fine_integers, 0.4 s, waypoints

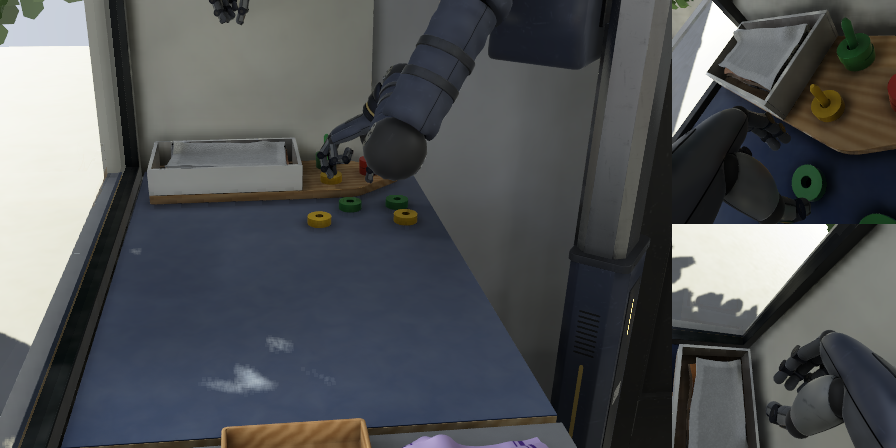R 623 196 1293, 0 0 -100, 99 13 0, 20, tips 15 29 124, 21 64 125, 4 65 125, -13 65 121, -28 66 109. L 369 153 1007, 0 0 -100, -98 -20 0, 63, tips 15 -8 125, 24 -86 125, 7 -86 125, -10 -40 66, -21 -40 59. Base. Camera -416 1414 1544, 50 -77 -40, -84 -55 1
62271,19556,129327,20743,23543,40,2009,1490,2926,12444,2095,6404,12511,392,6467,12504,-1293,6461,12140,-2754,6641,10893,36861,15327,100687,-24302,19902,-44,6335,1540,-771,12497,2383,-8601,12545,676,-8609,12544,-985,-4037,6578,-2145,-3955,5901,0,0,0

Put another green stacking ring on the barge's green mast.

62316,19580,129244,20882,23443,19,1990,1501,2900,12439,2099,6429,12495,390,6460,12507,-1296,6467,12137,-2750,6647,10891,36532,15829,99687,-24326,19867,-15,6347,1543,-756,12495,2378,-8594,12543,672,-8626,12546,-988,-4039,6544,-2121,-3956,5903,-1,2,-10
